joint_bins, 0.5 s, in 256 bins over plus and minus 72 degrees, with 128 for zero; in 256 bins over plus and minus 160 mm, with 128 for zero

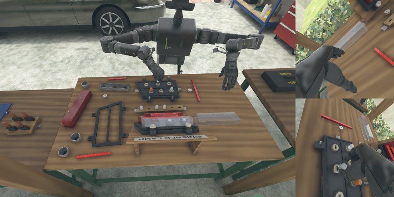R joints 102 56 -84 124 95 -59 1, 415 -108 75, 0 0 -100, 38 93 0, 7, tips 15 31 124, 16 60 125, 7 45 63, -10 43 56, -22 42 51. L joints 114 75 -84 124 76 -80 50, 463 300 136, 0 0 -100, -100 1 0, 96, tips 15 12 123, 21 -106 124, 4 -106 125, -13 -107 122, -28 -104 102. Torso joints 177. Base. Camera 1169 -103 783, -63 -7 -77, -10 100 -1

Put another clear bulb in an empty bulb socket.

126 128 127 129 125 130 128 0 128 128 128 128 128 128 128 128 128 128 128 128 128 128 128 128 128 128 128 128 128 128 255 128 128 128 128 128 128 128 128 128 128 128 128 128 128 128 128 128 128 128
